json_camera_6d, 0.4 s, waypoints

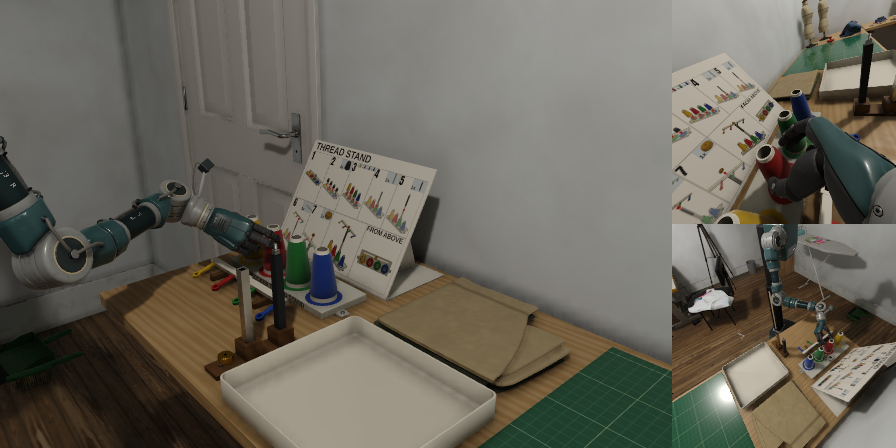R -160 31 1338, 60 35 72, 68 25 -69, 49, tips 15 15 124, 23 79 125, 7 79 125, -10 40 66, -22 40 59. Base. Camera 1384, -2 -94 -35
{"arm": {"position": [-0.160, 0.031, 1.338], "rotation": [0.420, -0.903, 0.089, 0.683, 0.250, -0.686], "gripper": 0.049, "thumb": [0.015, 0.015, 0.124], "index": [0.023, 0.079, 0.125], "middle": [0.007, 0.079, 0.125], "ring": [-0.010, 0.040, 0.066], "little": [-0.022, 0.040, 0.059]}, "base": [0.000, 0.000, 0.000]}

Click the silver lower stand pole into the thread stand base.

{"arm": {"position": [-0.215, 0.032, 1.266], "rotation": [0.424, -0.901, 0.087, 0.677, 0.252, -0.692], "gripper": 0.038, "thumb": [0.015, 0.020, 0.124], "index": [0.023, 0.073, 0.125], "middle": [0.007, 0.073, 0.125], "ring": [-0.010, 0.040, 0.066], "little": [-0.021, 0.039, 0.060]}, "base": [0.000, 0.000, 0.000]}
